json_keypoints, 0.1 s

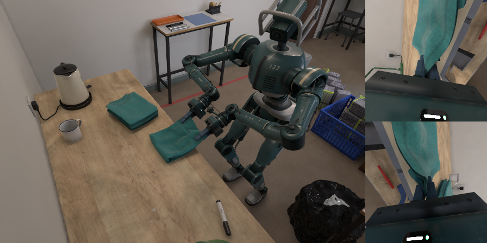R 543 -73 932, 88 5 -47, 47 -1 88, 7. L 547 68 933, 89 -5 -46, -46 0 -89, 8. Base. Camera 1025 707 1767, -39 -63 -67, -85 52 0
{"right": {"points": [437.2, -79.7, 988.1, 536.5, -73.1, 919.6, 549.2, -73.3, 943.4]}, "left": {"points": [440.5, 74.6, 987.6, 540.6, 68.0, 920.3, 553.5, 68.2, 945.5]}, "base": [0.0, 0.0, 0.000]}

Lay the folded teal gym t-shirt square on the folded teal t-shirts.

{"right": {"points": [446.4, -80.4, 1013.9, 539.9, -73.9, 937.9, 554.2, -74.1, 960.0]}, "left": {"points": [449.6, 74.5, 1014.7, 544.8, 68.1, 940.9, 557.7, 68.1, 961.6]}, "base": [0.2, 0.0, 0.000]}
